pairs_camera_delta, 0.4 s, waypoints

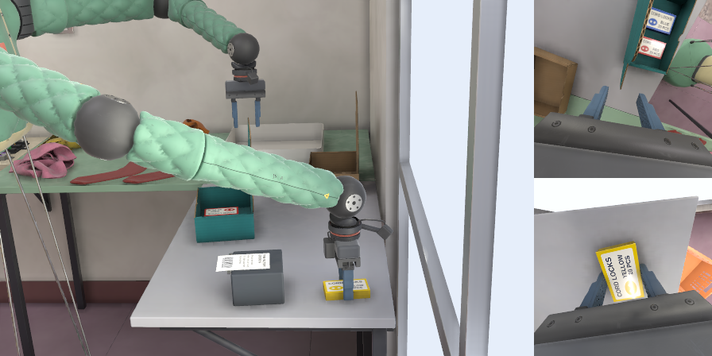R 171 235 1518, 5 95 32, 4 32 -95, 55. L -58 -157 2005, 4 97 23, -100 5 -6, 50. Base. Camera 736, -5 -95 -32

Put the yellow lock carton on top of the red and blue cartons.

R: position x=-13 y=-79 z=-19 grip=-3 | L: position x=+0 y=+0 z=+0 rotation rx=+0.1 ry=+0.0 rz=+0.0
